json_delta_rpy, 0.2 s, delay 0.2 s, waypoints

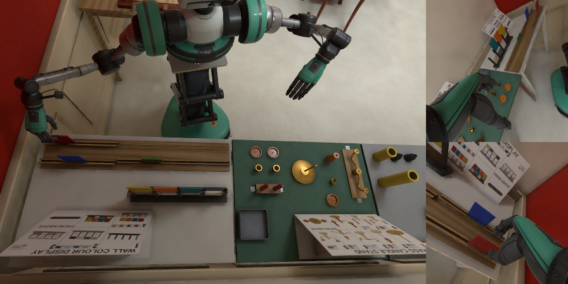R 262 -690 123, 0 -1 -100, 97 -25 0, 33, tips 15 22 125, 24 70 126, 6 71 126, -10 40 66, -21 39 60. L 346 333 307, 0 -1 -100, -58 81 -1, 90, tips 15 6 125, 21 -99 125, 4 -99 125, -12 -100 122, -28 -100 105. Base. Camera 774 -224 1083, -31 18 -93, 26 96 10

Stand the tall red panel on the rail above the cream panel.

{"right": {"position": {"x": 3.0, "y": -1.9, "z": -18.3}, "rotation": {"roll": -0.4, "pitch": -0.3, "yaw": 0.7}, "grip": 0.21, "thumb": {"thumb_x": 0.0, "thumb_y": 6.0, "thumb_z": 0.0}, "index": {"index_x": 0.0, "index_y": -6.0, "index_z": 0.0}, "middle": {"middle_x": 0.0, "middle_y": -6.0, "middle_z": 0.0}, "ring": {"ring_x": 0.0, "ring_y": -0.1, "ring_z": -0.1}, "little": {"little_x": 0.0, "little_y": 0.0, "little_z": -0.1}}, "left": {"position": {"x": 0.0, "y": -0.6, "z": 0.2}, "grip": 0.93, "thumb": {"thumb_x": 0.2, "thumb_y": 0.3, "thumb_z": -0.1}, "index": {"index_x": 0.0, "index_y": 0.2, "index_z": -0.2}, "middle": {"middle_x": 0.0, "middle_y": 0.5, "middle_z": 0.0}, "ring": {"ring_x": 0.0, "ring_y": -0.3, "ring_z": 0.0}, "little": {"little_x": 0.0, "little_y": -1.3, "little_z": -0.4}}, "base": {"forward": 0.0, "left": -0.2, "turn_left": 0.0}}
